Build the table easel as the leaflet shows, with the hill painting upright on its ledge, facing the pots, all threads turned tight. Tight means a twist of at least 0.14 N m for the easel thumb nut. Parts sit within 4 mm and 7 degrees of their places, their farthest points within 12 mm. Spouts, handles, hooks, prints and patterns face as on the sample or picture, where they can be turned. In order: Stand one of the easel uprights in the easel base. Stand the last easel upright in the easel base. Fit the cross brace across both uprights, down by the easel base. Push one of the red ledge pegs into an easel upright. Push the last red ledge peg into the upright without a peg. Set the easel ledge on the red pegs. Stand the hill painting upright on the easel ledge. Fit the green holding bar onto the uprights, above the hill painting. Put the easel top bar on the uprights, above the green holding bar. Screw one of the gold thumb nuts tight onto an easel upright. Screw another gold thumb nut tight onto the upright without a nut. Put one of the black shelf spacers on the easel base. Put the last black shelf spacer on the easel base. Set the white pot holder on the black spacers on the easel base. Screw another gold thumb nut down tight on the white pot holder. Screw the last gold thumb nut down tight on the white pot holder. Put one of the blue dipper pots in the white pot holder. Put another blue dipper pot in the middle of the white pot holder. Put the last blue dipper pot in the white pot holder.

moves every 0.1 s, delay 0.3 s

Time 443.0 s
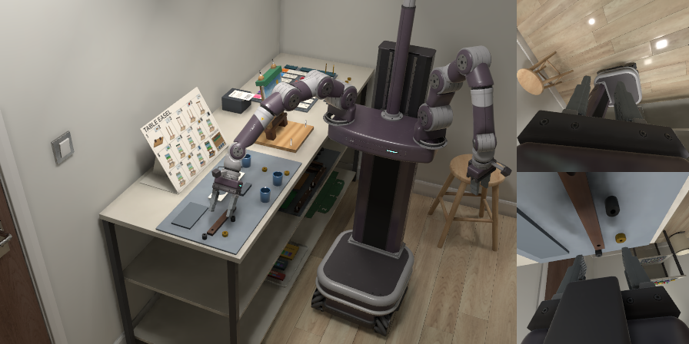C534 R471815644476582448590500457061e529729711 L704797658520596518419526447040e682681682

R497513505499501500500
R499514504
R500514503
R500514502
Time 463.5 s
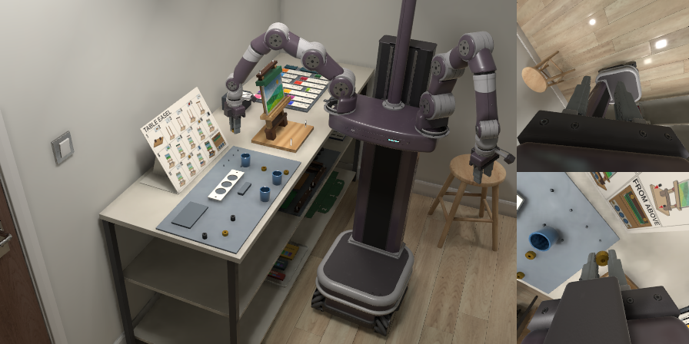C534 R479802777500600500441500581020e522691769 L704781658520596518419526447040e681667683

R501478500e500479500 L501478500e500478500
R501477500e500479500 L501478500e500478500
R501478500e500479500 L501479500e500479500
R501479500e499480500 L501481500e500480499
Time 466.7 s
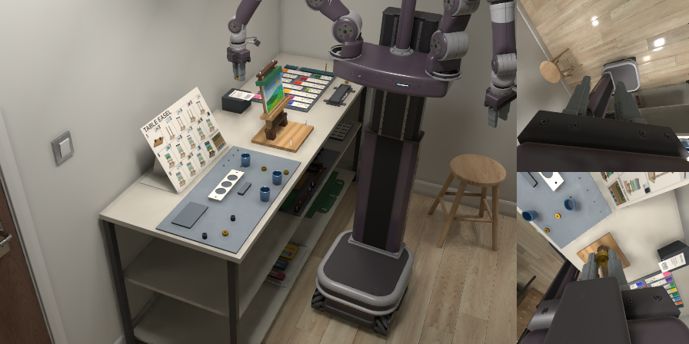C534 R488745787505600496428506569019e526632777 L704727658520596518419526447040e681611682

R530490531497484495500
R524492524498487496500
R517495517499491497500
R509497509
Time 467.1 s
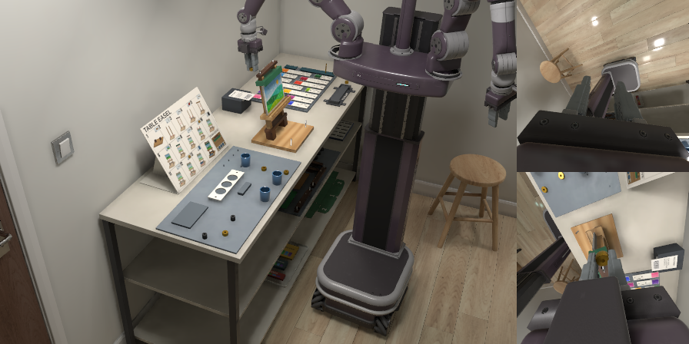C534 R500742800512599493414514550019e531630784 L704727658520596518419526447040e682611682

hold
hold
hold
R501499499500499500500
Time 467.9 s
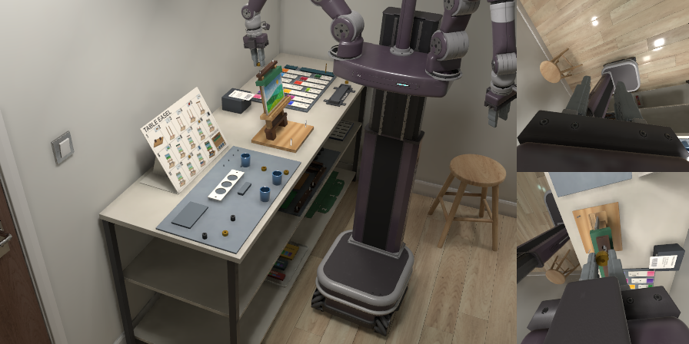C534 R505740806516598493410518539019e534629788 L704727658520596518419526447040e681611682

R499510494
R500506497
hold
hold
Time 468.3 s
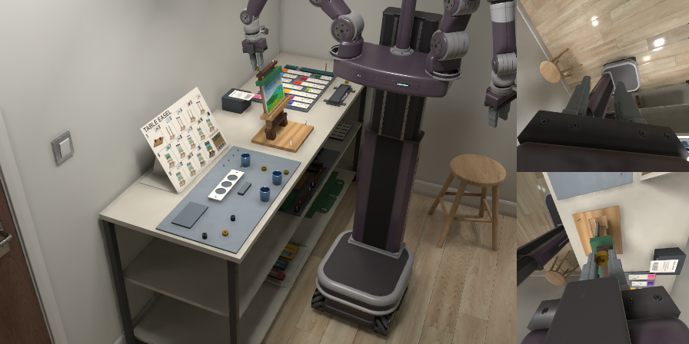C534 R504745803517598493410518540019e531632788 L704727658520596518419526447040e681611682

hold
hold
hold
R501499499
hold
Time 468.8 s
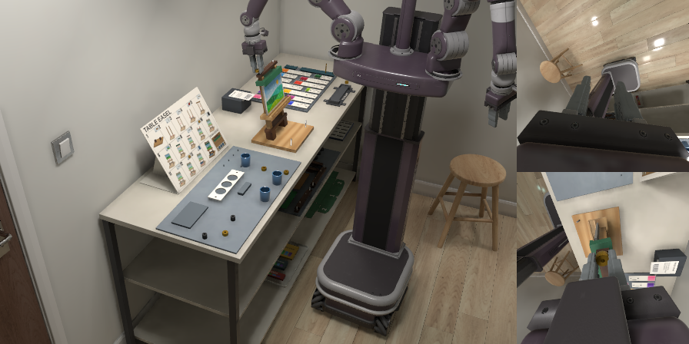C534 R504746802516598493410518539019e531632788 L704727658520596518419526447040e681611682

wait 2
R501500499
R501502499
R502504499
R502504500
R502504500
R501505499
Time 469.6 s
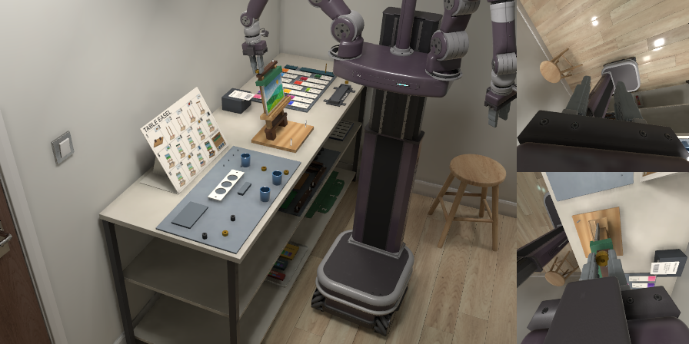C534 R504747802516598493410518539019e530633788 L704727658520596518419526447040e681611682

R501505499
R502504499
R502504499
R501499499
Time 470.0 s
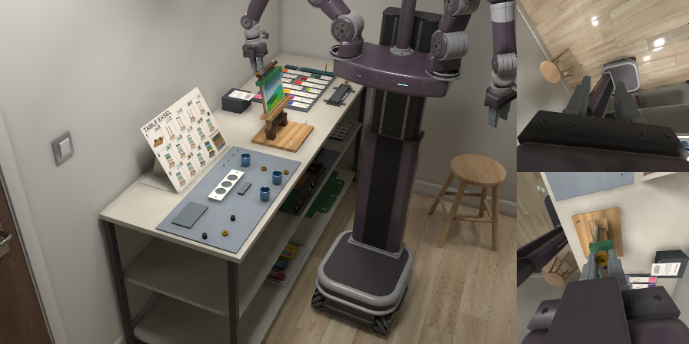C534 R505749802516598493410518539019e529634788 L704727658520596518419526447040e681611682

hold
hold
hold
hold
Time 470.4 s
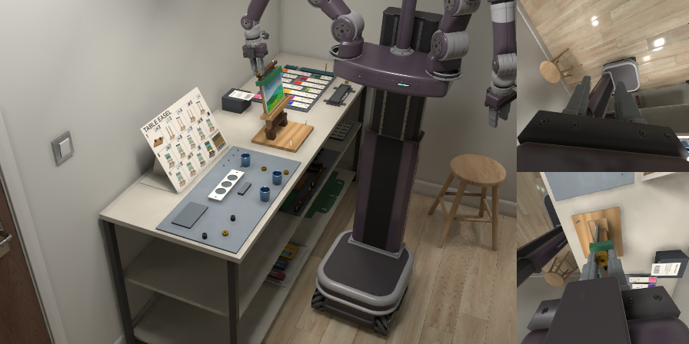C534 R505749802516598493410518539019e530634788 L704727658520596518419526447040e682611682

hold
R501499500500500500512
hold
hold
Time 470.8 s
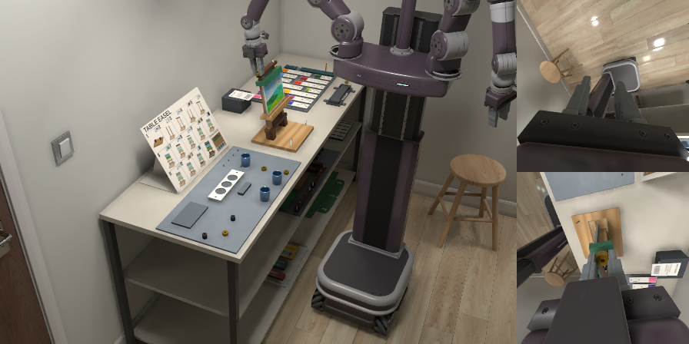C534 R505749802516598493410518539019e530634788 L704727658520596518419526447040e681611682

R501499499
hold
R501497498
R500495497500500501468
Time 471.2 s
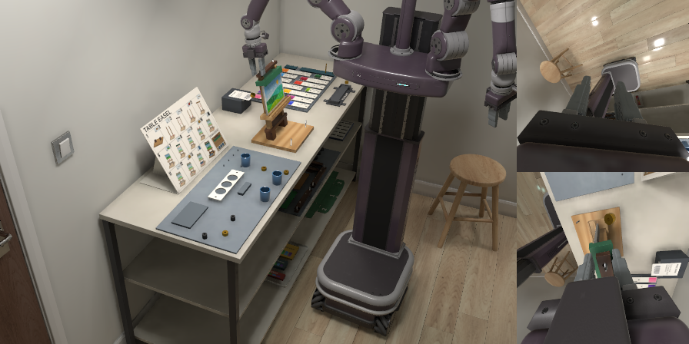C534 R505749802516598493410518539031e530634788 L704727658520596518419526447040e681611682

hold
R501498499500500500500
hold
hold
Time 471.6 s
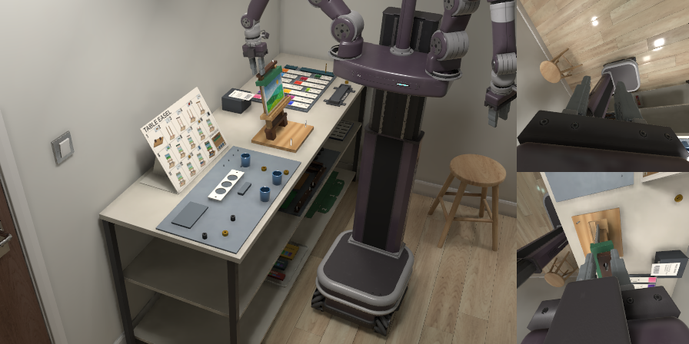C534 R505748801516599493410517540000e530633788 L704727658520596518419526447040e681611682

hold
hold
hold
hold
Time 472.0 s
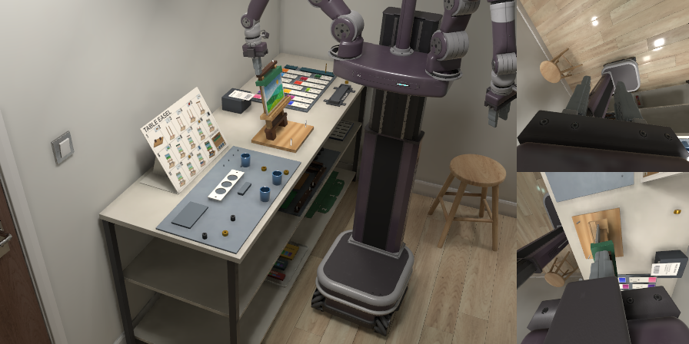C534 R505748801516598493410517540000e530633788 L704727658520596518419526447040e681611682

R501499500503522498513
R501500500507545497500
R501500499509554496500
R501499499508554496500
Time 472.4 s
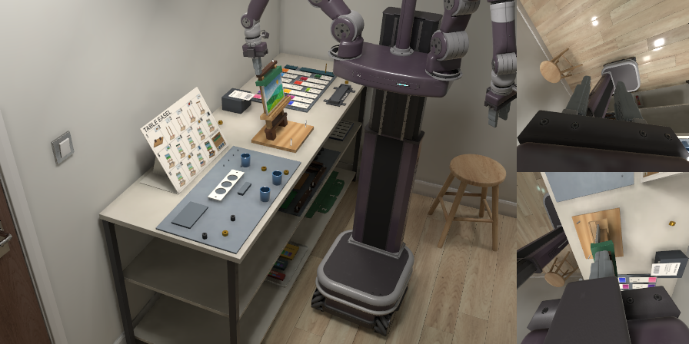C534 R505748801516598493416518551002e530633788 L704727658520596518419526447040e681611682

R501499500508554496500
R501499500508554496500
R501499500509554496500
R502499499509554496500
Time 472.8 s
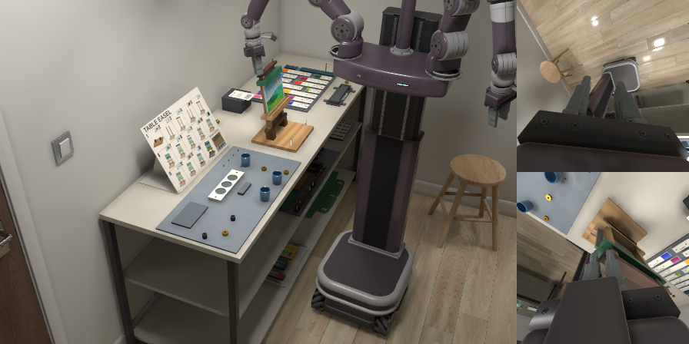C534 R505748801516598493479511597013e530633788 L704727658520596518419526447040e681611682

R503499498508554496500
R504499496507552496500
R502499498499493501500
hold
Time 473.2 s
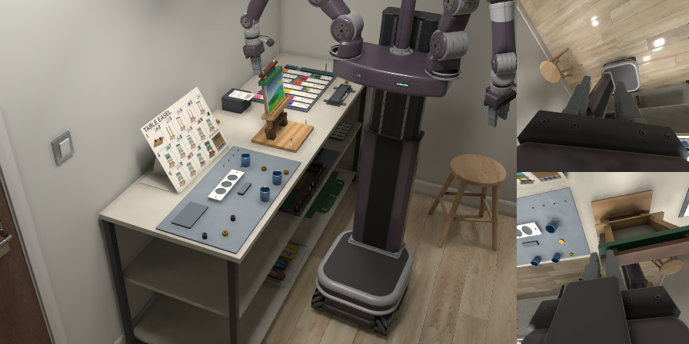C534 R504748802515599494556497583013e530633788 L704726659520596518419526447040e681611682

hold
hold
hold
R502491499
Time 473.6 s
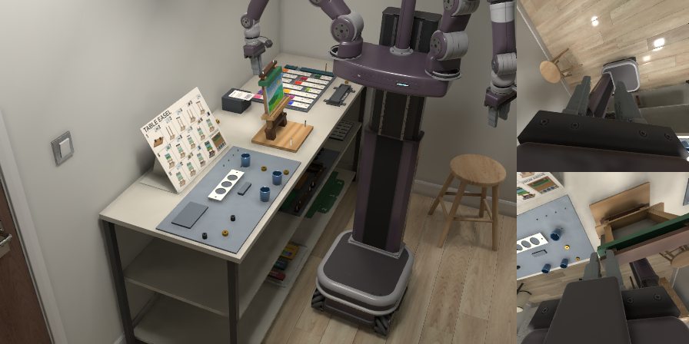C534 R504748802514599494551498586013e530633787 L704727658520596518419526447040e682611682

R501484499
R500481498500498500500
R499483496500495500500
R497489493500492500500
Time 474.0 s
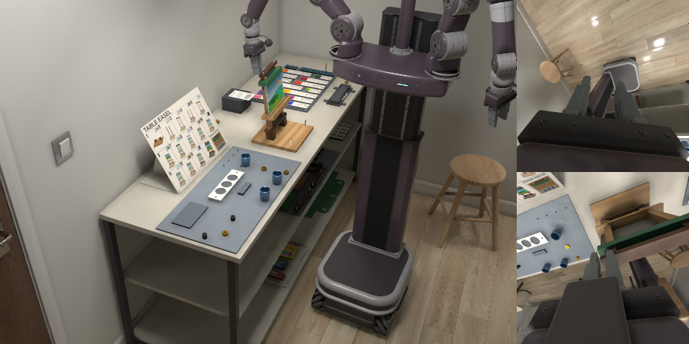C534 R503745802515599494551498586013e532631787 L704727659520596518419526447040e682611682

R496496490500490501500
R495499484499484502500
R494500479499479503500
R495499479499481503500
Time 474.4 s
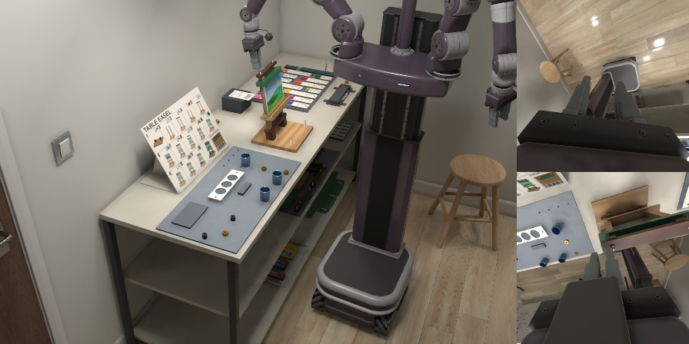C534 R502740799514599495542498591013e533628784 L704727658520596518419526447040e682611682

R496499482499484503500
R497500483499484502500
R496502481499481503500
R494505477499477504500
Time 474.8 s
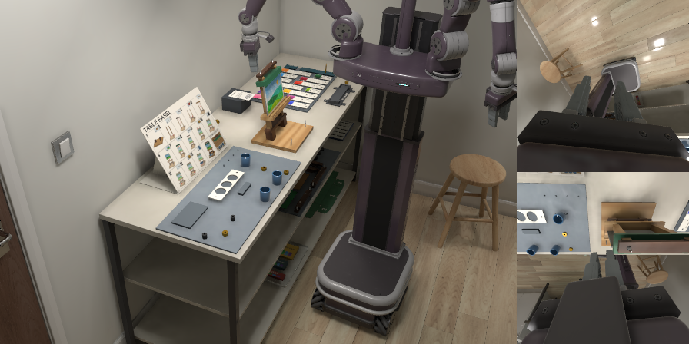C534 R500740791511599498515501599013e532627778 L704727658520596518419526447040e681611682

R493511473499474504500
R493522472499474504500
R493533474499476504500
R495543482500482503500
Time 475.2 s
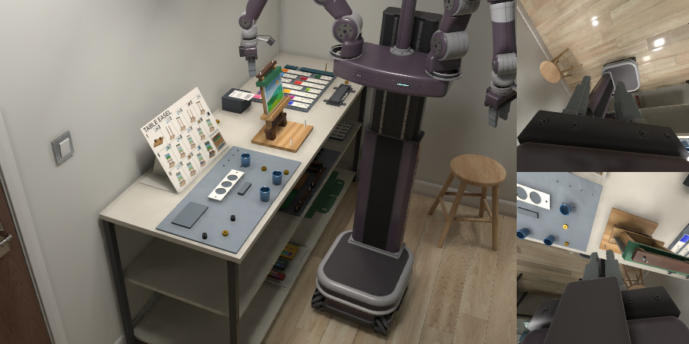C534 R497743782507600499482502598013e530627772 L704727658520596518419526447040e681611682

R497549490500490502500
R498552494499494501500
R500553496499495501500
R500553496500496502500
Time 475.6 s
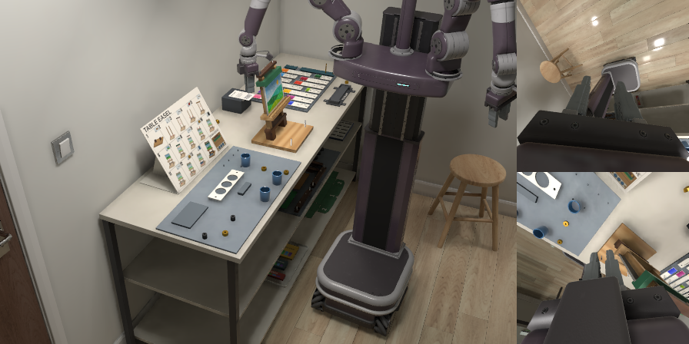C534 R495761773504600501456501590013e521639769 L704727658520596518419526448040e682611682

R500552496500496502500
R500553495500496502500
R500553495500496501500
R500553496500496501500
